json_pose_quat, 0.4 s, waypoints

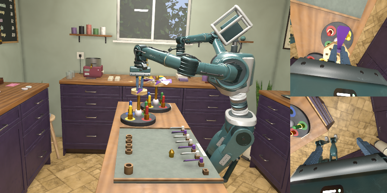R 382 -291 1140, 0 0 -100, 0 -100 0, 110. L 530 312 1083, 0 0 -100, 95 30 0, 12. Base. Camera 189 1582 1368, 23 -94 -24, -97 -24 4
{"right": {"position": [0.382, -0.291, 1.140], "rotation": [0.000, -1.000, 0.000, -0.001], "gripper": 0.110}, "left": {"position": [0.530, 0.312, 1.083], "rotation": [0.003, 0.593, 0.806, -0.001], "gripper": 0.012}, "base": [0.000, 0.000, 0.000]}

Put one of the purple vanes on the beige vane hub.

{"right": {"position": [0.383, -0.291, 1.139], "rotation": [0.000, -1.000, 0.000, 0.000]}, "left": {"position": [0.530, 0.312, 1.073], "rotation": [0.000, 0.593, 0.805, -0.003], "gripper": 0.000}}
